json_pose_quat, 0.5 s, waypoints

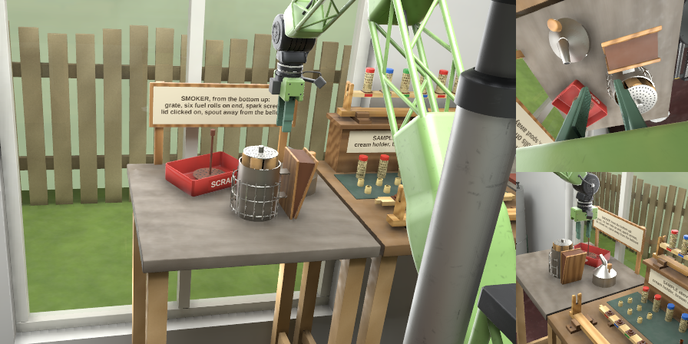R 920 29 204, 0 0 -100, -100 0 0, 40. Base. Camera -446 497 681, 88 -27 -39, -25 -96 9
{"arm": {"position": [0.920, 0.029, 0.204], "rotation": [0.001, 0.708, -0.706, -0.002], "gripper": 0.040}, "base": [0.000, 0.000, 0.000]}

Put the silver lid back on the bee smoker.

{"arm": {"position": [0.987, -0.046, 0.182], "rotation": [0.001, 0.708, -0.706, 0.000]}}
